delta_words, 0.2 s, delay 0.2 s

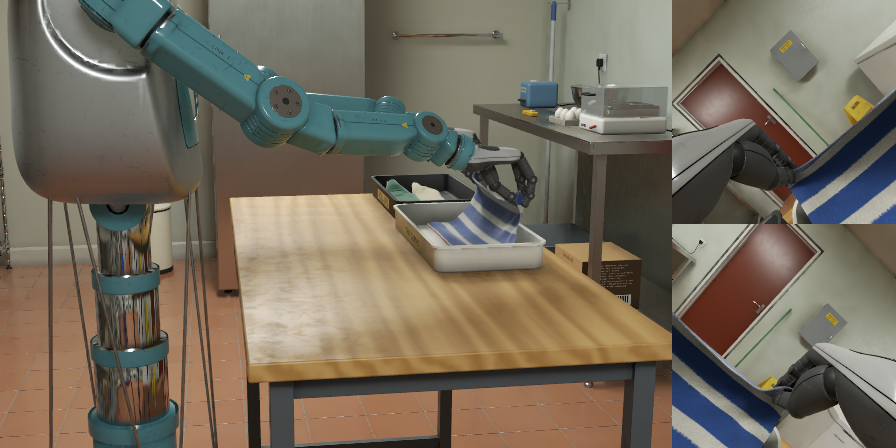R 328 322 1692, 46 88 8, 87 -47 14, 0, tips 15 44 123, 20 53 126, 4 50 124. L 290 322 1974, 47 88 4, -88 47 -9, 0, tips 13 -42 125, 21 -51 126, 5 -52 125. Base. Camera 437, 0 21 98, 100 1 0

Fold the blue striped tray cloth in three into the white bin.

R left 3 down 12 tipleft 1t503521490i499481491m500494497 L left 3 down 12 tipaway 0t506470486i498521491m500509495
